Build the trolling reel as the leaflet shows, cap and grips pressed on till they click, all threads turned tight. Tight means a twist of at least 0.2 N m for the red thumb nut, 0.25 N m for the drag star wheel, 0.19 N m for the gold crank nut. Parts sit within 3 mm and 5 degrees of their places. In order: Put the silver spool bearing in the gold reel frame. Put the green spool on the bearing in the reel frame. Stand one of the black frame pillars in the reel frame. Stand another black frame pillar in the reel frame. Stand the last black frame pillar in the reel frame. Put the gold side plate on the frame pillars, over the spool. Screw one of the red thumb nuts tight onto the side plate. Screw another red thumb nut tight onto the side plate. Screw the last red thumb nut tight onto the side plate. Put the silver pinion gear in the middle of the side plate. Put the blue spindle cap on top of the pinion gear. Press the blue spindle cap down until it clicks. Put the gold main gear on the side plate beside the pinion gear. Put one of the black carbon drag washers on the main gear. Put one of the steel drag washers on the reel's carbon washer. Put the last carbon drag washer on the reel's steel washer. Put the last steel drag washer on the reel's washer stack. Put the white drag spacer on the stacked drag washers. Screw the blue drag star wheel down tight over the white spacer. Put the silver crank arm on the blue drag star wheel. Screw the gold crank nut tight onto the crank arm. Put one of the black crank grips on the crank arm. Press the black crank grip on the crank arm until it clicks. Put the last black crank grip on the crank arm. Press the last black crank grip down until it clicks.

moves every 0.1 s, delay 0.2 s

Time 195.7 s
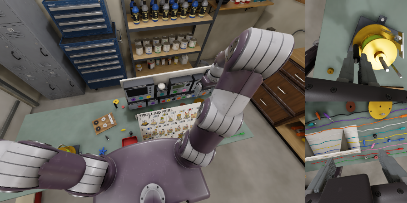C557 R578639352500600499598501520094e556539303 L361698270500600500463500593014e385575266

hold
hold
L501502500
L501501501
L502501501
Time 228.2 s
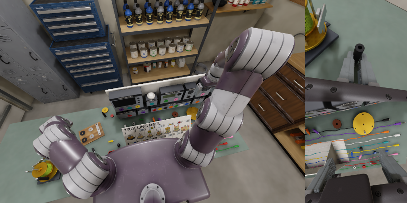C557 R578639351500600499598501520094e556538303 L321717294436559450438500578014e392627297

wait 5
L500499499
L500500499
hold
L501499499500500500516
L501499499
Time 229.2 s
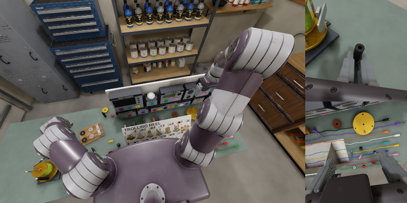C557 R578639352500600499598501520094e556539303 L321717293437559450438500578014e391628297

hold
hold
L501499499501500499500
L500497498507500491500
L499495497514500482500
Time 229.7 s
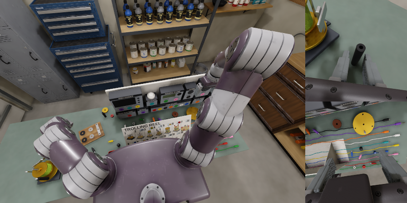C557 R578639352500600499598501520094e556539303 L321718293437559450438500578030e391628297

L499493496519500476500
L501491496521500473500
L501489497522500472500
L501488498523500472500
L501488499522500474500
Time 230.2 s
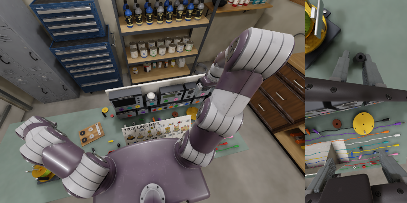C557 R578639351500600499598501520094e556539303 L321715292461586468438501578030e382611290

L501489501519501478500
L502492502513501486500
hold
hold
hold
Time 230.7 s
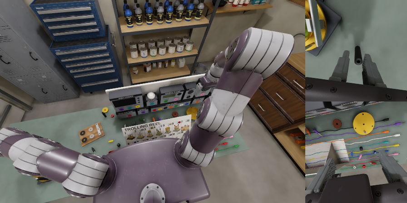C557 R578639352500600499598501520094e556539303 L321710293499600499438500578030e373608277

hold
hold
L499499500
L497499501
hold
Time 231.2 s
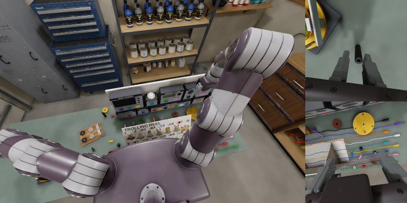C557 R578639352500600499598501520094e556539303 L321710293500600500438500578030e373608277

hold
hold
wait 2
L501499500500500500470
hold
hold
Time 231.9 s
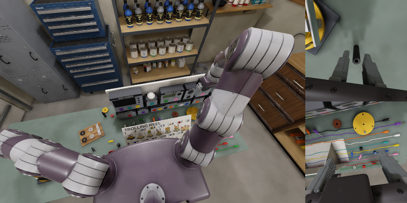C557 R578639352500600499598501520094e556539303 L320710293500600500438500578030e373609277

hold
L501492498
L502481498
L505467494
L510455487500499500500
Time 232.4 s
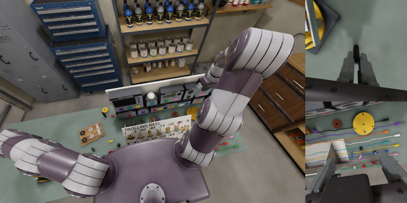C557 R578639352500600499598501520094e556539303 L320709293500600500438500578014e373609277

L515448480
L518447476500498499500
L520450473
L522454470500498499500
L521466472
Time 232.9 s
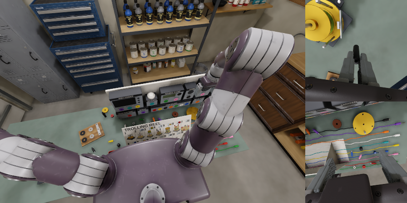C557 R578639352500600499598501520094e556539303 L325687286499600500436499577014e377583272

L519485475499499499500
L513497482499499499500
L506500491
hold
hold
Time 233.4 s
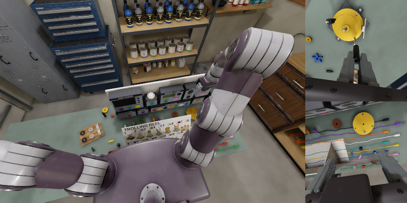C557 R578639352500600499598501520094e555539303 L334673273499600500434500576014e384567265

hold
L501504500
L501509500
L501512500
L501511500
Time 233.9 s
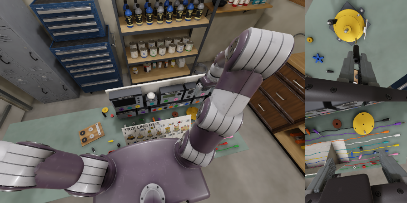C557 R578639352500600499598501520094e556539303 L334674273500600500434500575014e384567264

L501507499
hold
hold
hold
hold
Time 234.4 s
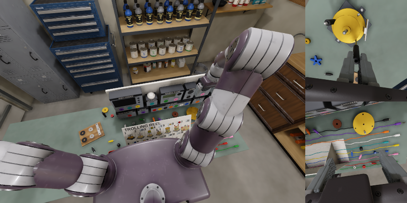C557 R578639352500600499598501520094e556539303 L335679273500600500434500575014e382570265

L501510500
L501521500
L500528499
L499529499
L500529499
L501528500
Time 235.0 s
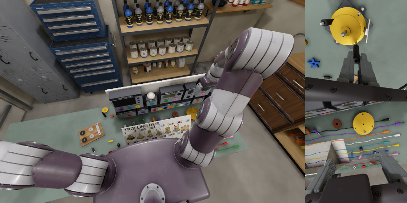C557 R578639352500600499598501520094e556539303 L335686273500600500434500575014e379576265

L501523500
L501516500
L501507499
hold
hold
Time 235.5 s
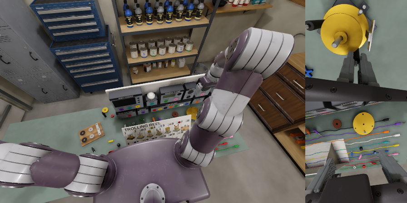C557 R578639352500600499598501520094e556539303 L335700273500600500434500575014e376586266

hold
L500500499500500499510
L501500499500500499508
L501497500
L501485500
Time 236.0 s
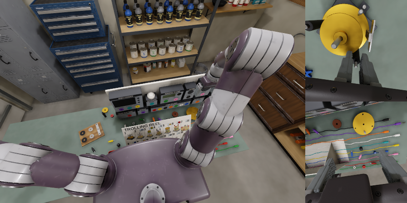C557 R578639352500600499598501520094e556539303 L334701273500600500434500575024e375587266

L503472501
L511465511
L522467524
L531482537500499500503
L537497546
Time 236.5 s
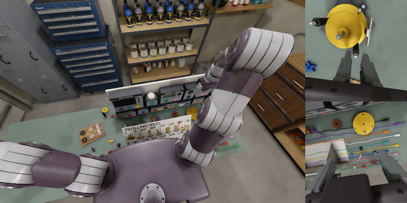C557 R578639352500600499598500520094e556539303 L336691275500600500434500575022e379579267

L540506550
L540507550501499499500
L540507550
L541507549501499500503
L541506549
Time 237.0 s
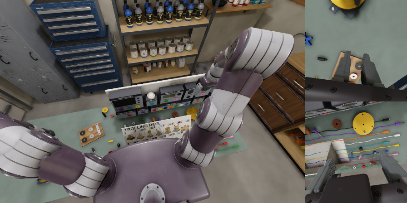C557 R578639352500600499598500520094e556539303 L355689298500600499433500574025e389572282

L540506550
L541506550501499499500
L541507549
L540507549
L540506550501499499504
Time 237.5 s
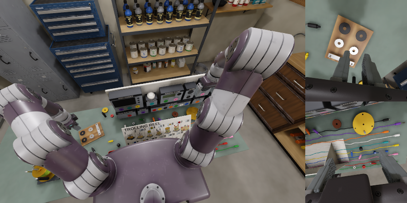C557 R578639352500600499598501520094e555539303 L376692324499600499432500573028e401574300

L540506550
L539507547
L531511536
L521513524
L510509512
